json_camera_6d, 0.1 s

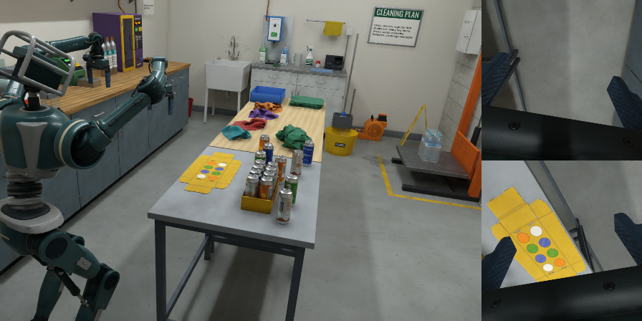R -371 -233 1736, -7 92 39, -87 -24 42, 110. L -700 -383 1872, -7 92 39, -87 -24 42, 110. Base. Camera 1659, 7 -92 -39
{"right": {"position": [-0.371, -0.233, 1.736], "rotation": [-0.484, 0.307, -0.819, -0.872, -0.245, 0.424], "gripper": 0.110}, "left": {"position": [-0.700, -0.383, 1.872], "rotation": [-0.484, 0.307, -0.819, -0.872, -0.245, 0.424], "gripper": 0.110}, "base": [0.000, 0.000, 0.000]}

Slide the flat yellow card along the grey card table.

{"right": {"position": [-0.371, -0.233, 1.737], "rotation": [-0.484, 0.306, -0.820, -0.872, -0.244, 0.424], "gripper": 0.110}, "left": {"position": [-0.700, -0.383, 1.872], "rotation": [-0.484, 0.307, -0.819, -0.872, -0.244, 0.424], "gripper": 0.110}, "base": [0.034, 0.026, -0.072]}
